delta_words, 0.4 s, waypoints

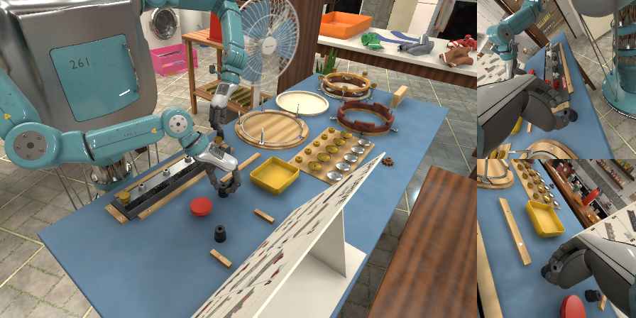R -34 530 576, 0 100 0, 98 0 -17, 15, tips 15 31 124, 24 61 125, 6 61 125. L -58 500 858, 0 100 0, 34 0 94, 30, tips 15 -24 124, 23 -69 125, 6 -69 126. Base. Camera 560, 1 60 80, 100 -1 0

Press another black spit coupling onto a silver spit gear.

R left 4 up 28 away 4 ccw 6 close 15t502514496i499493498m500493497 L up 3 open 1t500501500i500500500m500500500 B500500500
